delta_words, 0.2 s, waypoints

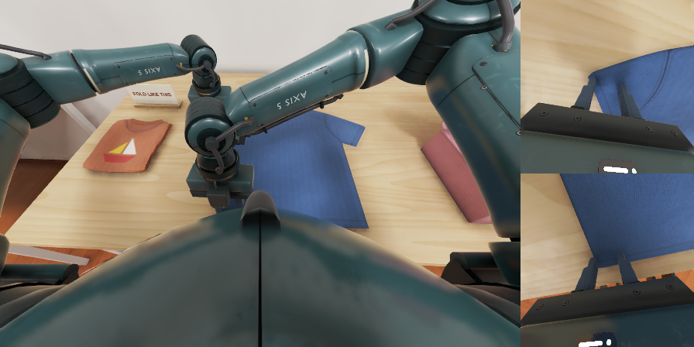R -68 362 158, 0 99 -14, 100 -1 -5, 36. L -135 369 464, 0 99 17, 100 1 -4, 41. Base. Head 0 55. Camera 1165, 0 82 57, 100 0 0

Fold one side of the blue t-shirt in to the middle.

R right 1 down 3 away 1 L down 3 open 2 B500500500
